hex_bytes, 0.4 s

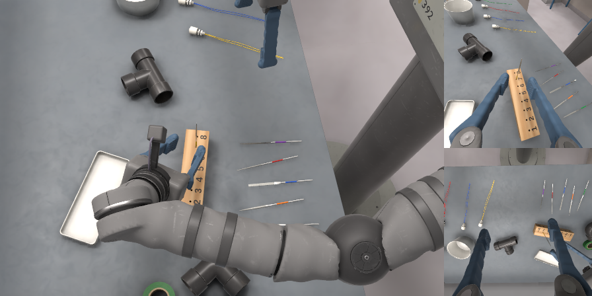R 102 709 555, 0 100 0, 29 0 -96, 124. L -22 834 369, 31 64 70, 91 0 -41, 40. Camera 962, 5 91 41, 100 -6 0

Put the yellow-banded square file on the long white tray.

8008008008008008000008B580597A800800800D29
